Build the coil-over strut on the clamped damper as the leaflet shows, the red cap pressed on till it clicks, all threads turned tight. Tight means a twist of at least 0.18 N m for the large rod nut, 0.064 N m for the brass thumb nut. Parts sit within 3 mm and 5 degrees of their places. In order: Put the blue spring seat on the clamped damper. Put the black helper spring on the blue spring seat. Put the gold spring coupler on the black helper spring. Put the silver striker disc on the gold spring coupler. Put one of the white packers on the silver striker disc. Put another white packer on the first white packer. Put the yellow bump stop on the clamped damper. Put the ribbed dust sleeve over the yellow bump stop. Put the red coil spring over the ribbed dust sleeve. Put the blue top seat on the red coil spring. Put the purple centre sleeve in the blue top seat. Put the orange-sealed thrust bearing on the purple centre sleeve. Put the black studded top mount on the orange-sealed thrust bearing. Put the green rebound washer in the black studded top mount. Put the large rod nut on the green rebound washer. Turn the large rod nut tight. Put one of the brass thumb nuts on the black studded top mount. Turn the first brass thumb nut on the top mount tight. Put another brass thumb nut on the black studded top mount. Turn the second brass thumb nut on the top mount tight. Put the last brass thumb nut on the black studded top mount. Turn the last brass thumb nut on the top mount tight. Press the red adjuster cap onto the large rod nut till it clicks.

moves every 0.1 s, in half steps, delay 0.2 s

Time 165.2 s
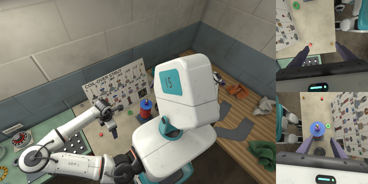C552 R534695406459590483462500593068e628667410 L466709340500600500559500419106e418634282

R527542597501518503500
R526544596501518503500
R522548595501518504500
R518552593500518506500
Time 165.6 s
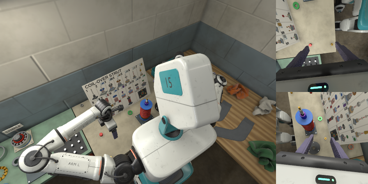C552 R541703427455588487473500596068e635670406 L466709340500600500559500419106e418634282

R512556593501520504500
R506558591501522504500
R502558585500522506500
R498554578502522507500
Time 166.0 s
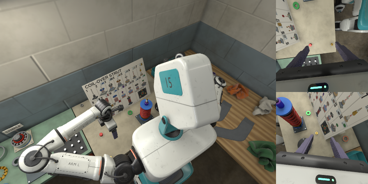C552 R545714448450587493487500599068e635673406 L466709340500600500559500419106e418634282

R494542559502518505500
R494530542501514503500
R490532539501514503500
R488538545502514505500
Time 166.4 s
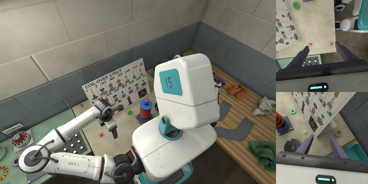C552 R545725464446584501502500600068e630678407 L466709340500600500559500419106e418634282

R488534540502512505500
R489526530501512503500
R491524525501512503500
R488528528501512504500
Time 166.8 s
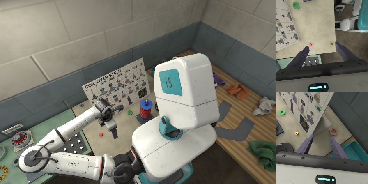C552 R543733473444583506511500599068e625681408 L466709340500600500559500419106e418634282

R477544543502518507500
R464560555504524508500
R455572556504530508500
R450570550503530510500
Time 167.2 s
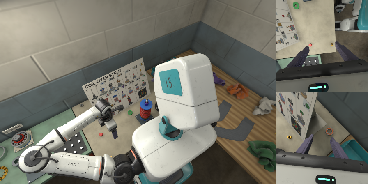C552 R540740480442581513522500598068e621684409 L466709340500600500559500419106e418634282

R460554537504524508500
R472536524504516506500
R485518512503510503500 L500500500
hold
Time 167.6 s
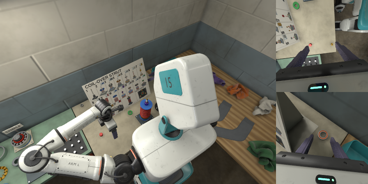C552 R530754491441577525540501591068e609691410 L465709340500600500559500419106e418634282

hold
hold
R487510508
R474520514
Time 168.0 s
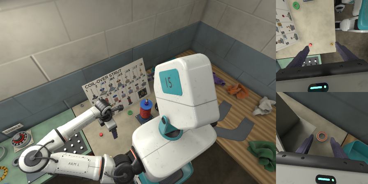C552 R528756492441576529544500590068e607692410 L465709340500600500559500419106e418634282

R466530518
R469536517
R479532512
R492526504
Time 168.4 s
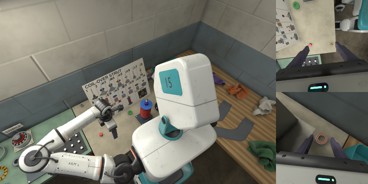C552 R524760495441576529544500590068e598693410 L465709340500600500559500419106e418634282

R499514502
hold
hold
R498500499
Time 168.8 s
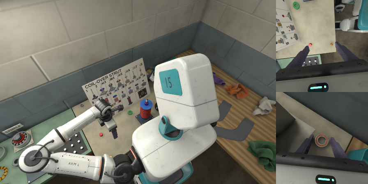C552 R521766496441576529544500590068e589693410 L465709340500600500559500419106e418634282

hold
hold
R500500500500500500475
hold
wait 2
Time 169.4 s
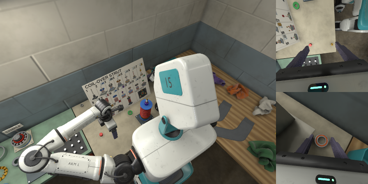C552 R521766496441576529544500590068e588693410 L465709340500600500559500419106e418634282

hold
hold
R502490501
R504474499500498500500
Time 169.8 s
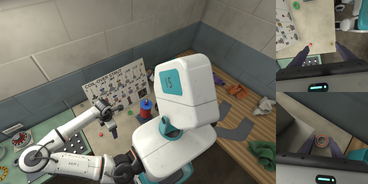C552 R521766496441576529544500590054e588693410 L465709340500600500559500419106e418634282

R515450495500490500500
R529428489500480500500
R543414481500472500500
R549412470499466502500
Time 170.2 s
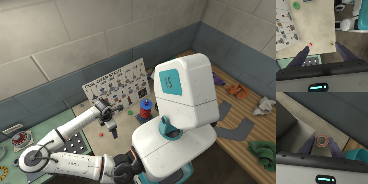C552 R523758495440576526540500592054e594692411 L465709340500600500559500419106e418634282

R548414460499464502500
R544418452500466500500
R536430453500470500500
R523450459499478502500
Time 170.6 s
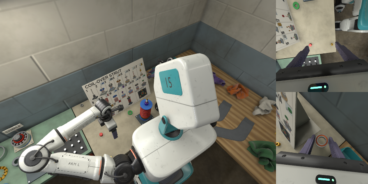C552 R534740488436576511517499599054e607686412 L465709340500600500559500419106e418634282

R513466469497484501500
R511476476498488499500
R511468470500486500500
R513456450500480500500
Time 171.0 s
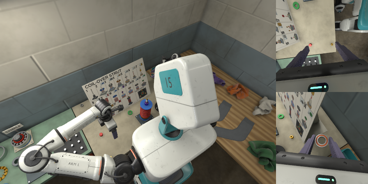C552 R538730480435576501501500600054e615682412 L465709340500600500559500419106e418634282

R518444432500476500500
R516438419499474502500
R513440409497472501500
R508444405497472501500
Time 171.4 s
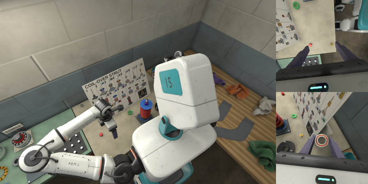C552 R542720469435576492486499599054e622679410 L465709340500600500559500419106e418634282

R502446403498472499500
R497450401498474499500
R492454402497474501500
R488456400499474502500
